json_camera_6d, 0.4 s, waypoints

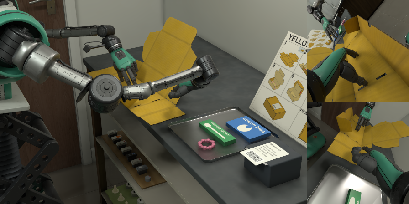R 114 22 1742, 1 87 49, -39 -45 80, 45, tips 56 83 70, 26 138 103, 4 147 108, -36 141 98, -39 119 90. L -103 -74 2020, 24 82 51, -46 -36 81, 92, tips 15 7 125, 23 -99 126, 6 -101 126, -10 -40 66, -22 -39 60. Base. Camera 1679, -3 -89 -45
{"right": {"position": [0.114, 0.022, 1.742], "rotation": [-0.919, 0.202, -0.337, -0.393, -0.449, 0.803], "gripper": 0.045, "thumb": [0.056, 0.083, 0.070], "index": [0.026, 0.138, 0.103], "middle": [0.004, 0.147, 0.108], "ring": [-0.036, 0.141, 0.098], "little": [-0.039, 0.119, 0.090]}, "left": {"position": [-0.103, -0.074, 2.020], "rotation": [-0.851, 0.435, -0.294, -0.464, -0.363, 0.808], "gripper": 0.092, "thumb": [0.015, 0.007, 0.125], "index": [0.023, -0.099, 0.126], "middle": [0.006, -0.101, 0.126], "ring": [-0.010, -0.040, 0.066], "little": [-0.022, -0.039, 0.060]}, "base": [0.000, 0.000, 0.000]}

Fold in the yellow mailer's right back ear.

{"right": {"position": [0.158, 0.028, 1.795], "rotation": [-0.947, 0.173, -0.271, -0.321, -0.506, 0.801], "gripper": 0.044, "thumb": [0.056, 0.083, 0.071], "index": [0.026, 0.138, 0.103], "middle": [0.004, 0.147, 0.108], "ring": [-0.039, 0.138, 0.099], "little": [-0.037, 0.121, 0.088]}, "left": {"position": [-0.105, -0.062, 2.028], "rotation": [-0.852, 0.427, -0.302, -0.472, -0.377, 0.797], "gripper": 0.077, "thumb": [0.024, -0.001, 0.126], "index": [0.024, -0.088, 0.127], "middle": [0.006, -0.101, 0.125], "ring": [-0.010, -0.040, 0.066], "little": [-0.021, -0.039, 0.060]}, "base": [0.000, 0.000, 0.000]}
